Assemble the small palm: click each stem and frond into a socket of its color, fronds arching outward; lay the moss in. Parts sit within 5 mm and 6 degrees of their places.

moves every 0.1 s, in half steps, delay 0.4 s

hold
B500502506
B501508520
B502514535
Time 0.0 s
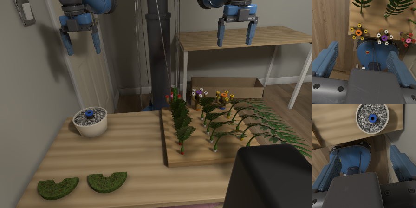C532 R430553424500600500400500500094e440518500 L569553426500600500400500500094e560519501

B503516539
B502512530
B501505514
hold
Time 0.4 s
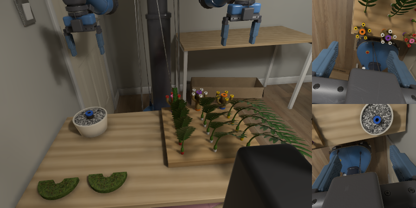C532 R437553421501600500400501496094e443518498 L576553428501600500400501496094e563519503

hold
hold
hold
hold
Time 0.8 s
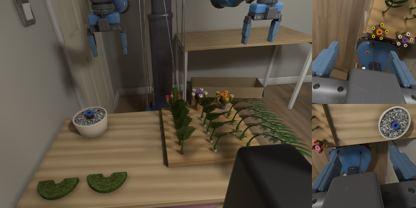C532 R457553416499600500401499489094e455517492 L594554433499600500401499489094e574519508

hold
hold
hold
hold
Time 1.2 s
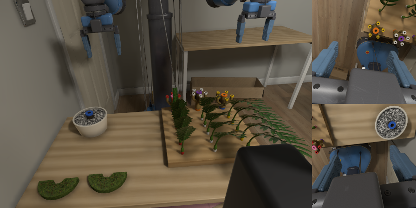C532 R451553416501600500401501489094e454518493 L589553433501600500401501489094e573519507

R479510506493506498500 L507508504491500499500
R467520510485512498462 L530522508482498497500
R461528516477518499500 L546534513474498497500
R454532520473522500500 L557540516470498497500
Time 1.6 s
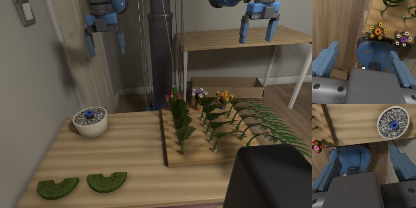C532 R454553416500600500401500489094e455518492 L592553433500600500401500489094e574519508

R446536523471524502500 L560542517467498495500
R441536520471524502500 L559540515465498496500
R439538519471522502500 L557540514467498495500
R438538517470522505500 L552538513469498495500
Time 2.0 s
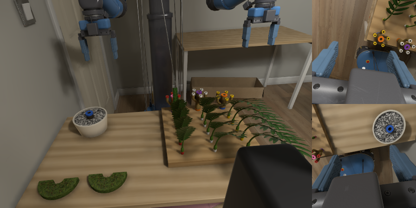C532 R446558418501599487400501500094e452522500 L598559435502599485401500488094e574523515

R441536518473524506500 L541530512475498495500
R445532519475522508500 L532522509482498495500
R457526515479518506500 L518512503
R468520512483514505500 L505504503
